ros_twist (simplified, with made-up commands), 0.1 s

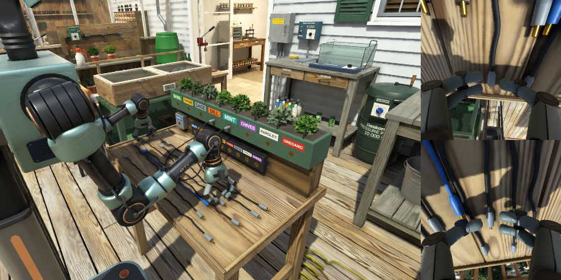R 470 -271 18, 4 -21 -98, 99 -8 6, 24, tips 0 -21 129, 12 20 130, -12 20 130. L 478 369 19, 6 20 -98, -100 -1 -6, 24, tips 0 21 130, 12 -20 130, -12 -20 130. Base. Camera 13 -790 629, 55 69 -47, 77 -63 -3

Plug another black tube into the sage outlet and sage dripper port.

right_twist: {linear: {x: 0.000, y: 0.003, z: -0.041}, angular: {x: 0.01, y: 0.00, z: -0.03}}
right_gripper: {position: 0.024}
right_thumb: {thumb_x: 0.000, thumb_y: 0.000, thumb_z: 0.000}
right_index: {index_x: 0.000, index_y: 0.000, index_z: 0.000}
right_middle: {middle_x: 0.000, middle_y: 0.000, middle_z: 0.000}
left_twist: {linear: {x: -0.002, y: -0.001, z: -0.040}, angular: {x: 0.00, y: 0.00, z: 0.00}}
left_gripper: {position: 0.024}
left_thumb: {thumb_x: 0.000, thumb_y: 0.000, thumb_z: 0.000}
left_index: {index_x: 0.000, index_y: 0.000, index_z: 0.000}
left_middle: {middle_x: 0.000, middle_y: 0.000, middle_z: 0.000}
cmd_vel: {linear: {x: 0.000, y: 0.000}, angular: {z: 0.00}}
